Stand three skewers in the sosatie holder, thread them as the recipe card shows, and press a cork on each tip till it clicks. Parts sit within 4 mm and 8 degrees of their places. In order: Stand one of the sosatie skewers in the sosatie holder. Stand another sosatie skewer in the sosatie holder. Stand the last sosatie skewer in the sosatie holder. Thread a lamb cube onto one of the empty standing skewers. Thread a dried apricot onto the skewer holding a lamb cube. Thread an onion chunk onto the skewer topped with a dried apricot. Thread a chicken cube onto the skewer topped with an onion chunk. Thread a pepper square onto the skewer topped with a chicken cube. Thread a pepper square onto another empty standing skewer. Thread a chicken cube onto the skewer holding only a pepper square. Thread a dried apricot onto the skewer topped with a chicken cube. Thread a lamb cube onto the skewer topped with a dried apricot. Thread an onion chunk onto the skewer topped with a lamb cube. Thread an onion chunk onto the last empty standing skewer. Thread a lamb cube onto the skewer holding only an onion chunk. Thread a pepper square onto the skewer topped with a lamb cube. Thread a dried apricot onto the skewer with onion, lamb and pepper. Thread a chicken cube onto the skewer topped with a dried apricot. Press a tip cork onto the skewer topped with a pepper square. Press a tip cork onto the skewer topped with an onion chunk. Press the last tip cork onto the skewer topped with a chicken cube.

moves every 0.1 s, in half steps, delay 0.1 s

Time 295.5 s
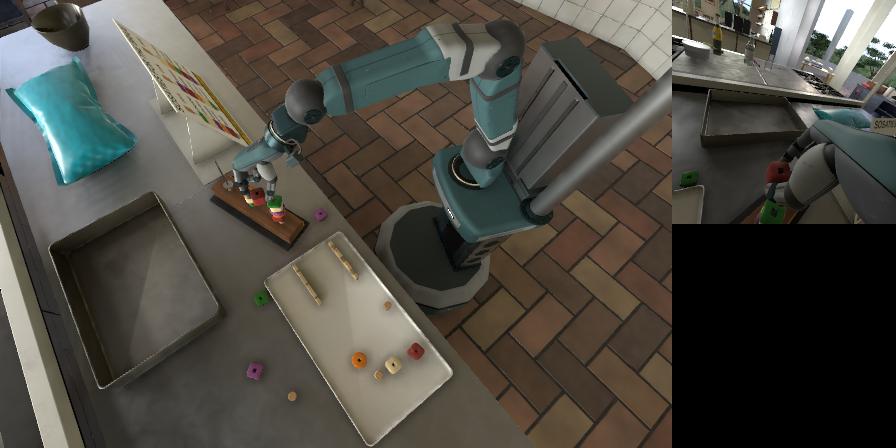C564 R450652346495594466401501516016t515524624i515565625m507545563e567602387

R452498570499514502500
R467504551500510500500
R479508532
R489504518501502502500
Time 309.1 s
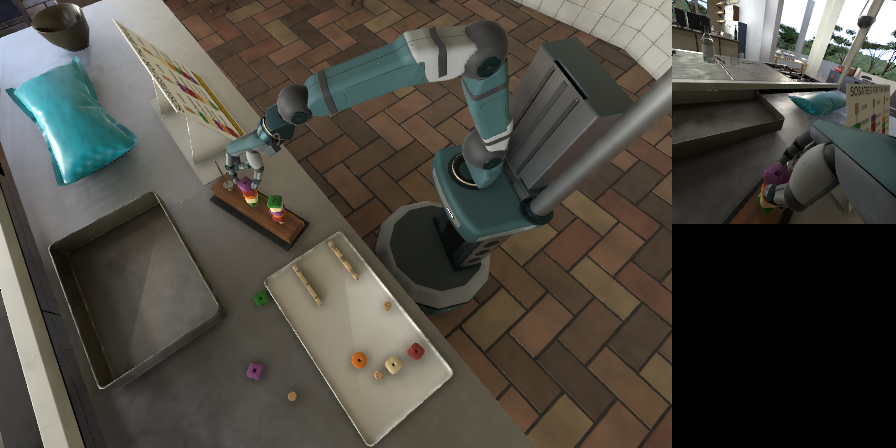C564 R441665358485590459406500534021t515522624i515570626m506545563e563603389

Rm500499506
Rt500496500i500506500m500500507
Ri500501500m500500506
Rm500500506
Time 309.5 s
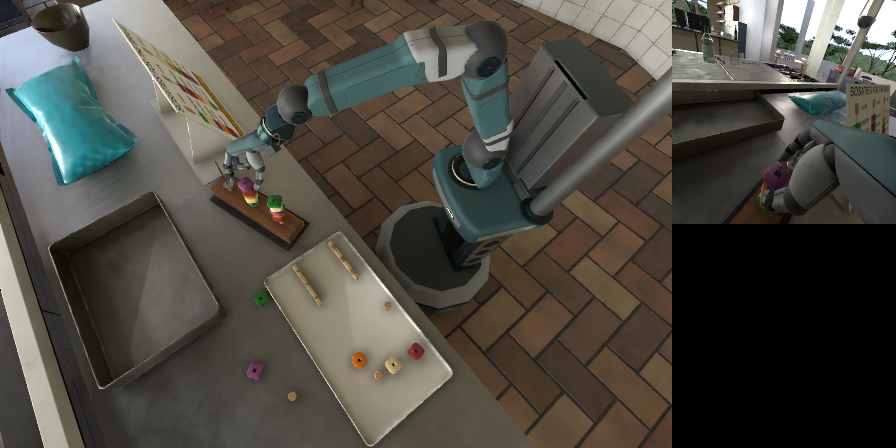C564 R441665358485590459406500534031t515515624i515578626m506544569e563603389

hold
hold
Rm500500501
R501492502
R501478502
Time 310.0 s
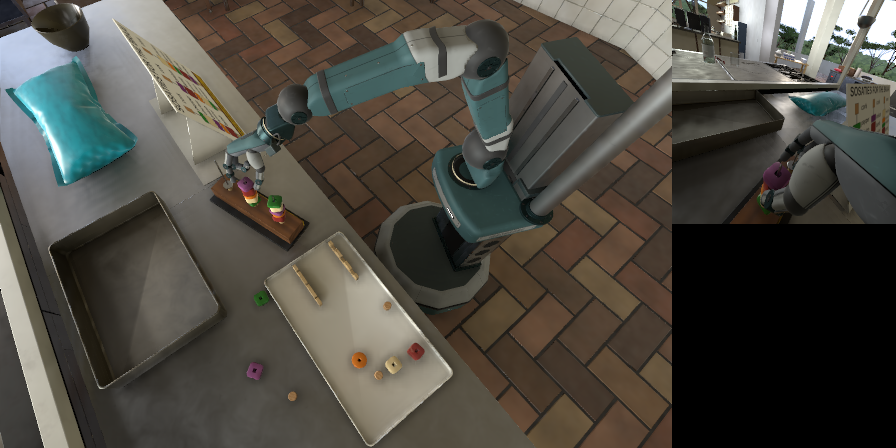C564 R441665358485590459406500534030t515515624i515578626m506544574e563603389

R504468495
R506466477500496500500
R509476453500492500500
R510496432500488500500
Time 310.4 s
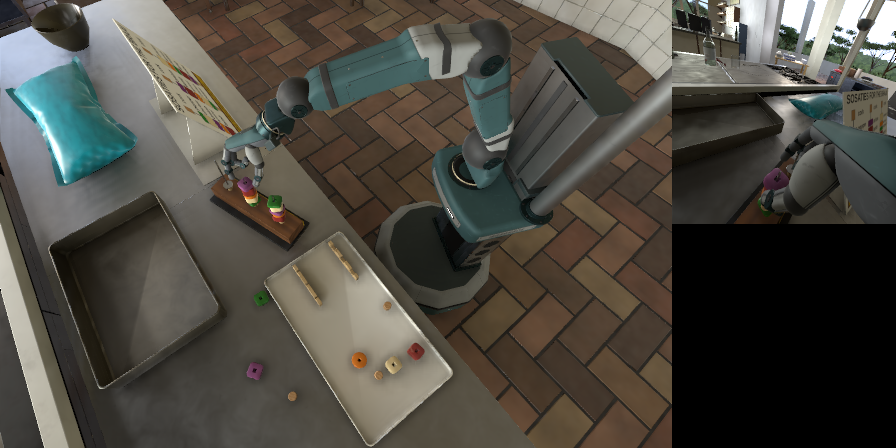C564 R442658355486590458405500532030t515515624i515578626m506543574e564603388

R509514415500486500500
R510526401500484500500
R513532394500482500500
R513536392500482500500
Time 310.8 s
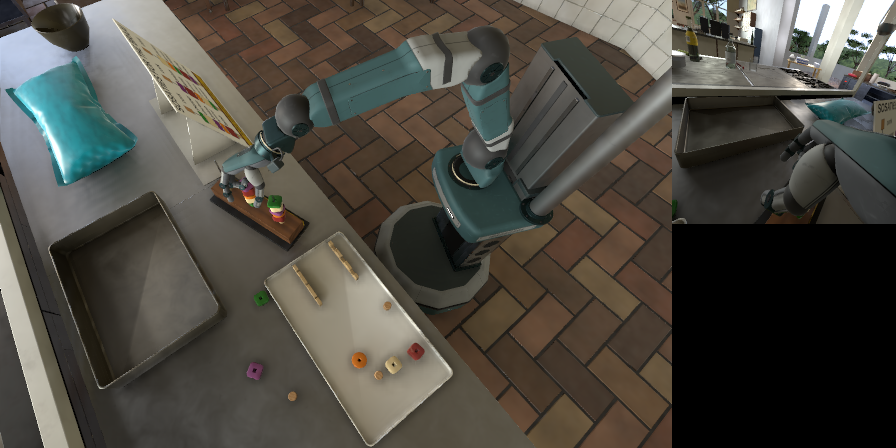C564 R444661340490590457403500523030t515515624i515578626m506543574e562604385

R513534392500482500500
R513536392500482500500
R513538392498484499500
R513538392498484501500
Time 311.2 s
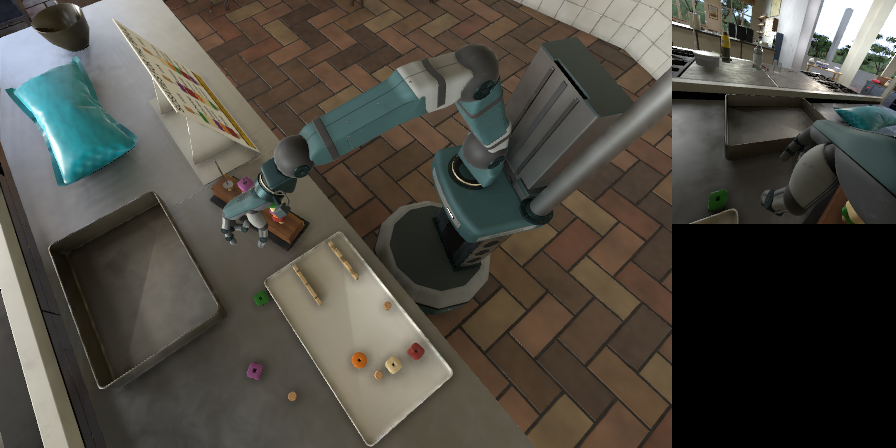C564 R447668318496590457400500510030t515515624i515578626m506543574e557608377

R513536392498484501500
R515536392500484500500
R515536392500484500500
R513536394499486502500
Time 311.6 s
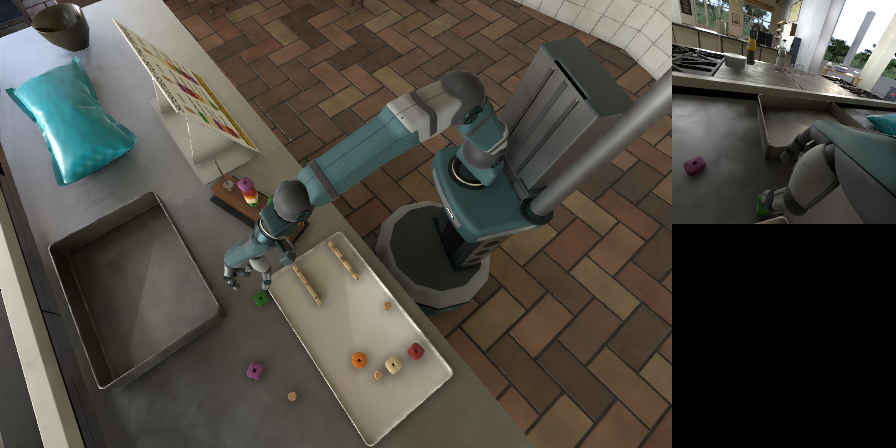C564 R450676296501590456400500498030t515515624i515578626m506543574e552614368

R513536394498486501500
R514538394498486499500
R512534402500488500500
R511530416498490501500
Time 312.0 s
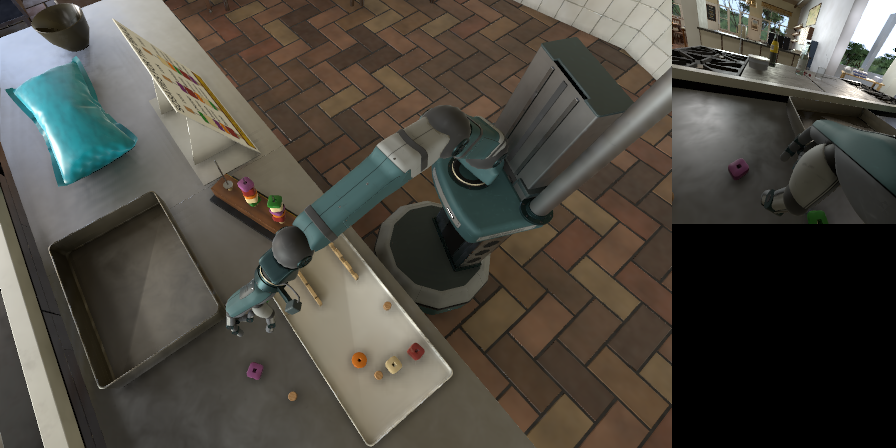C564 R452684273506590457401500487030t515515624i515578626m506543574e547624356

R509522436498492501500
R508514457
R505508474500498500500
R501504488500498500500
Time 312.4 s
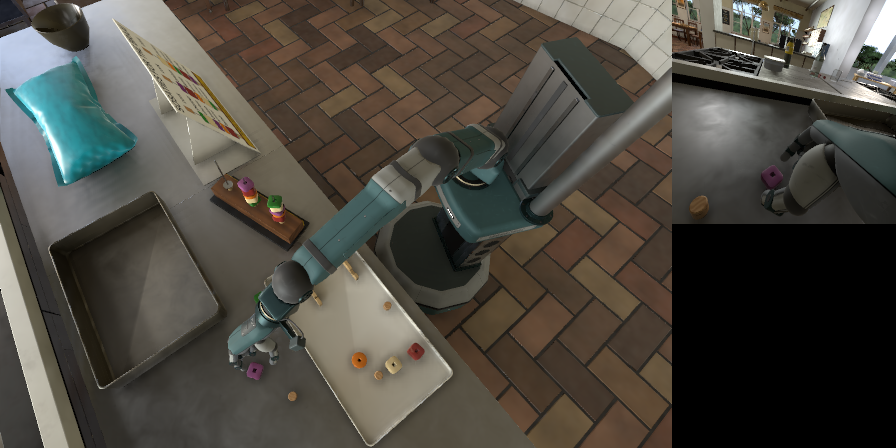C564 R454689259509590457402500481030t515515624i515578626m506543574e543635348

hold
hold
hold
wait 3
R492510500
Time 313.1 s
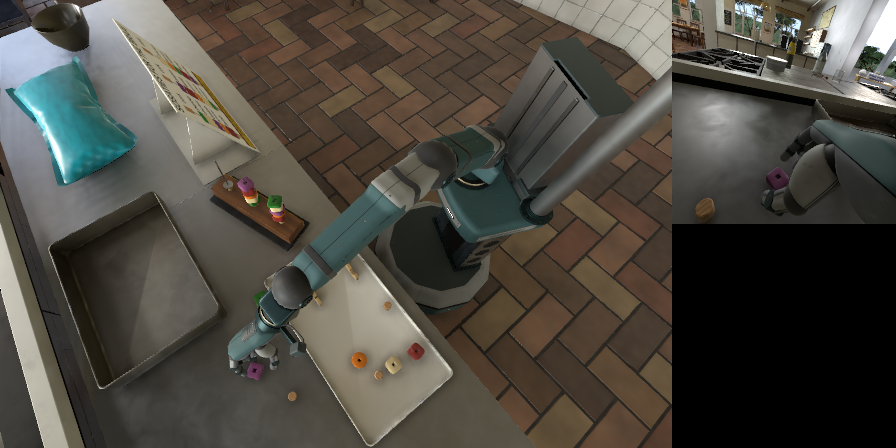C564 R454690258509590457402500480030t515515624i515578626m506543574e543635348

R486522498500502500500
R482532497
R484534498
R489532501
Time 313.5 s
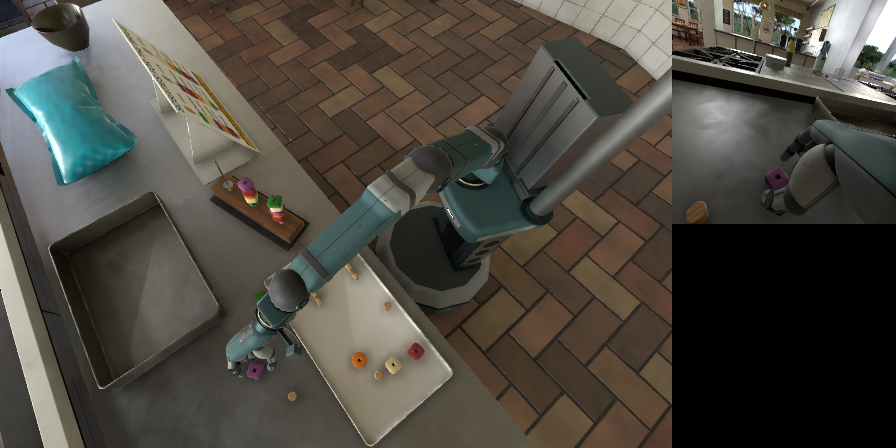C564 R452694257509590457402500481030t515515624i515578626m506543574e541640346

R496524501
hold
R500502500
hold
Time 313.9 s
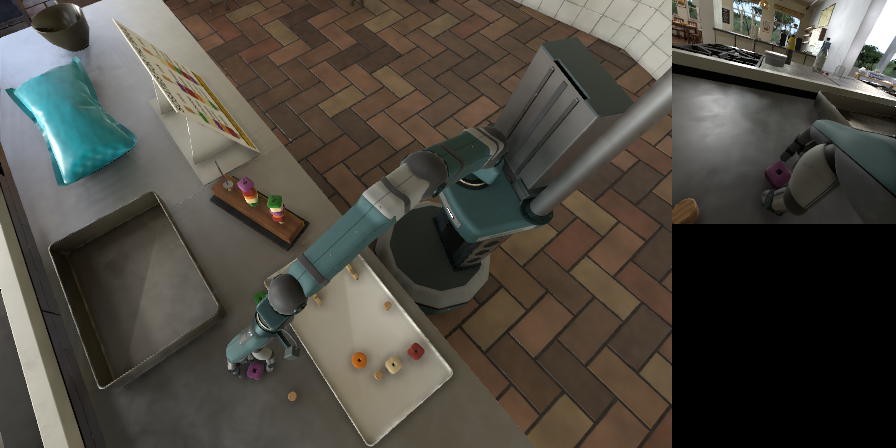C564 R451699257508590457402500481030t515515624i515578626m506543574e540641346

hold
Rt501505500i500495500
hold
Rt500505500i500494500
Rt500504500i500494500
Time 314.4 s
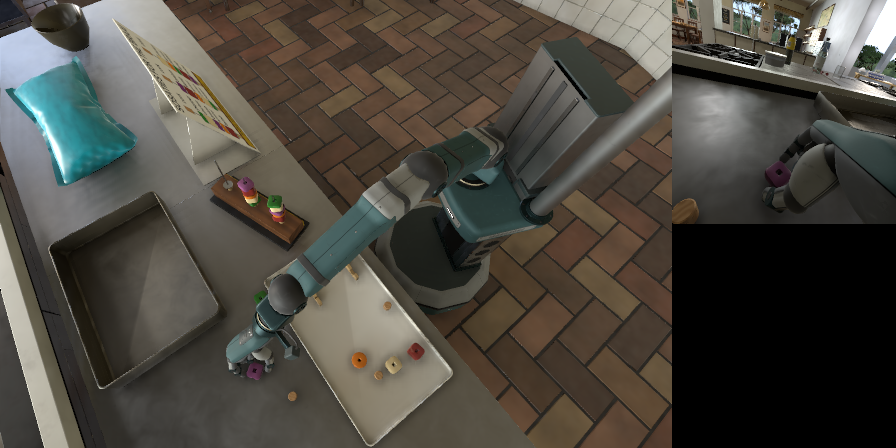C564 R451699257508590457402500481025t515519624i515574626m506543574e540641346

Rt500504500i500494500
Rt500504500i500494500
Rt500501500i500496500
Rt500503500i500495499
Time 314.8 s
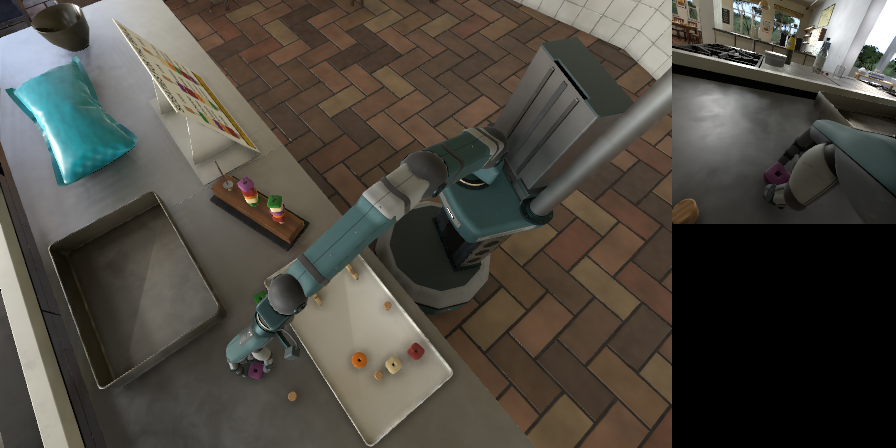C564 R451699257508590457402500481019t515522624i515569626m506543574e540641346

Rt501507499i501492498m500500498
Rt501511498i501489497m500500497
Rm500500497
Rt501512497i501489497m500500497
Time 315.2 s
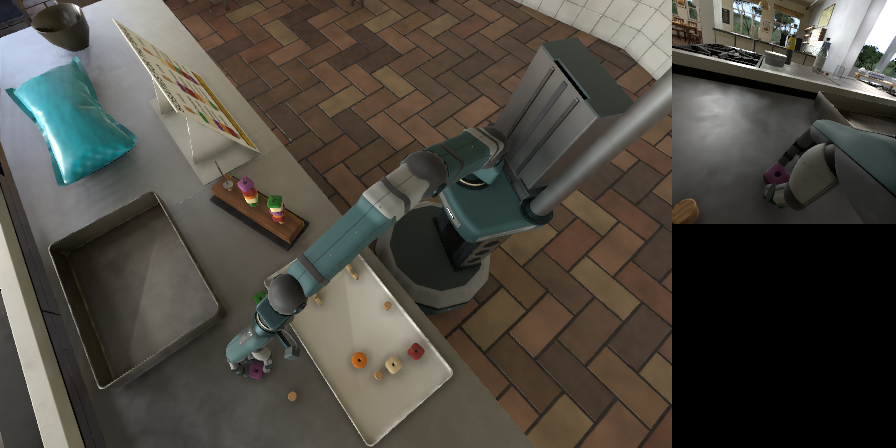C564 R451699257508590457402500481018t515523624i515567625m506544571e540641346

Rm500500497
Rm500500497
R499492502m500500497
R499476502
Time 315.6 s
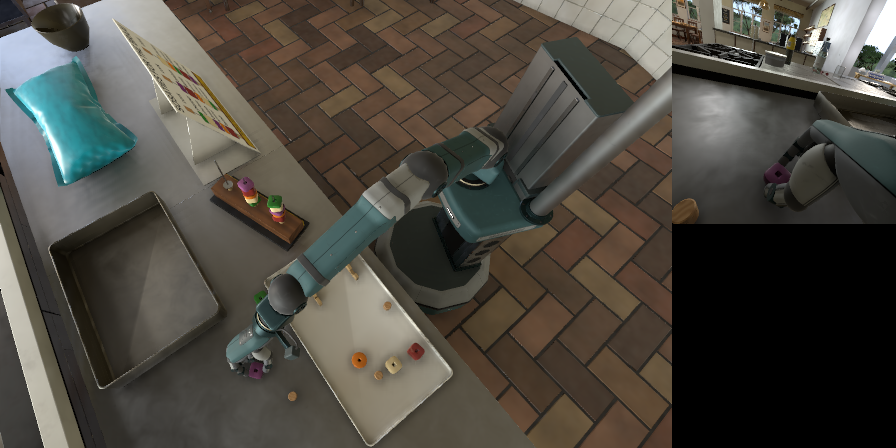C564 R451698257508590457402500481017t515523624i515567625m506544568e540641346

R496460514500502500500m500500497
R493452531500504500500
R489452555500508500500m500500497
R483452576500510500500
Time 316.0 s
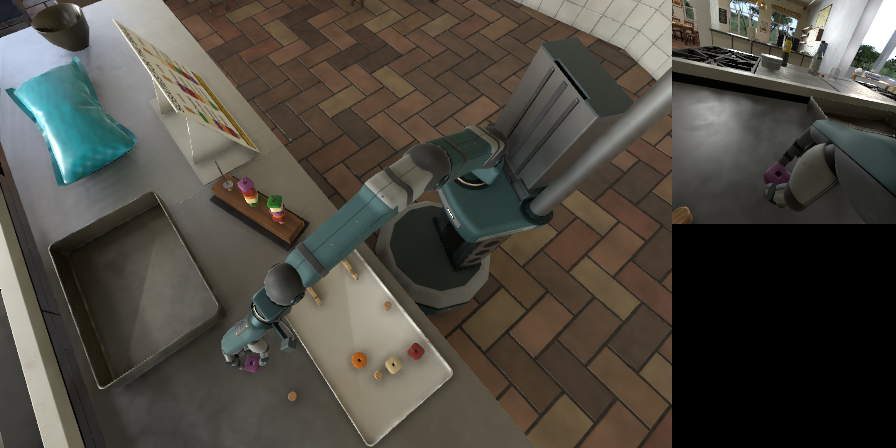C564 R449689263507590457401500484017t515523624i515567625m507544565e542635350

R479456594500512500500
R476456601500514500500m500501499
R476456603500514500500
R476458603501516498500
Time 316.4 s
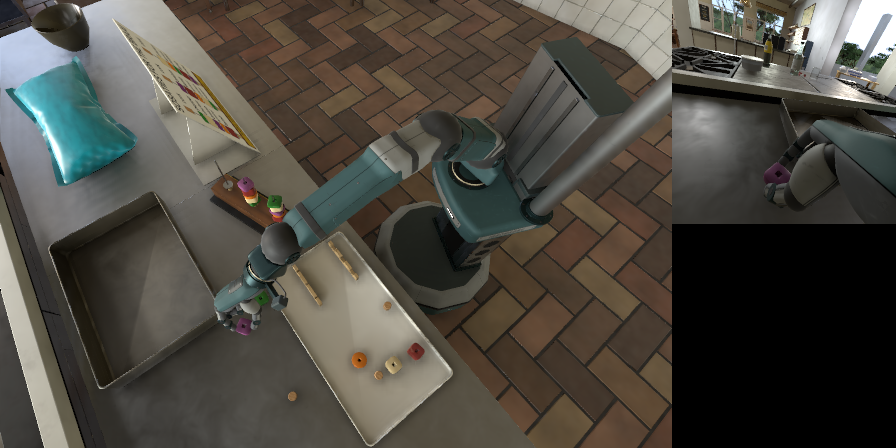C564 R445680283502590456400499494017t515523624i515567625m507544563e545623361

R475458605501516498500
R475456605502514501500
R476456603502514501500
R474456603501516498500
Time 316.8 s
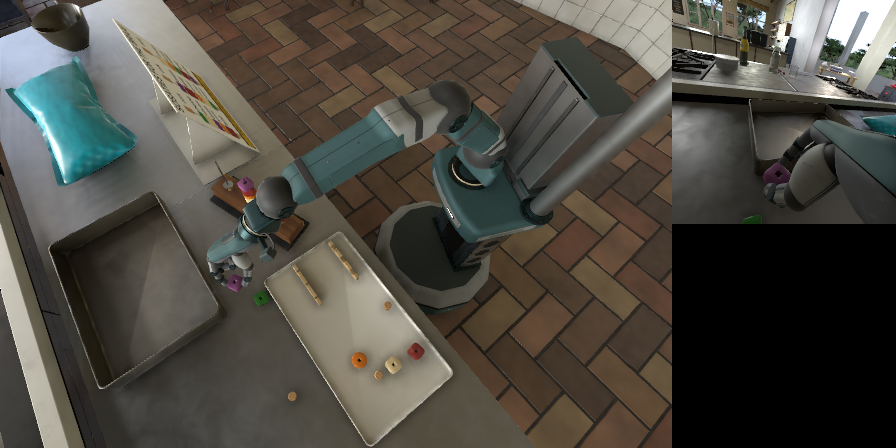C564 R440671305497590456400500505018t515523624i515567625m507545563e548616370

R473456605501516498500
R475458605500516500500
R475458605500516500500
R475458605500516500500
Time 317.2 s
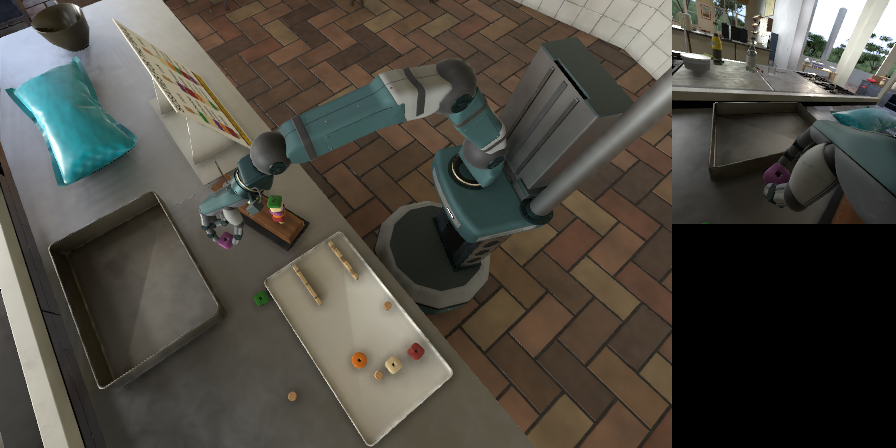C564 R435663324493590456401500516018t515523624i515567625m507545563e550613376

R475462607500518500500
R475464607500518500500
R474470609500518500500
R474478609502518499500
